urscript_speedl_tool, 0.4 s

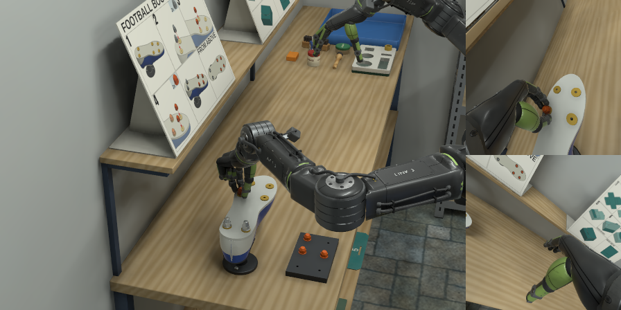R 273 713 1780, 0 100 0, -92 0 39, 96, tips 15 -12 123, 21 106 124, 4 106 125, -13 107 122, -28 104 102. L 18 932 1470, -1 100 -1, 46 0 -89, 17, tips 15 -31 124, 23 -62 125, 6 -62 125, -10 -42 56, -22 -41 51. Base. Camera 1074, 0 49 87, 100 0 0

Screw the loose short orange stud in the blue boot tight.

speedl(in_tool([-0.001, 0.001, 0.000, 0.00, 0.00, 0.00]), a=5) # right
rq_move(0) # right
set_thumb([0.000, 0.000, 0.000]) # right
set_index([0.000, 0.000, 0.000]) # right
set_middle([0.000, 0.000, 0.000]) # right
set_ring([0.000, 0.000, 0.000]) # right
set_little([0.000, 0.000, 0.000]) # right
speedl(in_tool([0.002, -0.001, 0.000, -0.02, 0.00, -1.65]), a=5) # left
rq_move(208) # left
set_thumb([0.000, 0.000, 0.000]) # left
set_index([0.000, -0.002, 0.001]) # left
set_middle([0.000, 0.000, 0.000]) # left
set_ring([0.000, 0.001, 0.011]) # left
set_little([0.000, 0.005, 0.015]) # left
set_base([0.000, 0.000, 0.000])
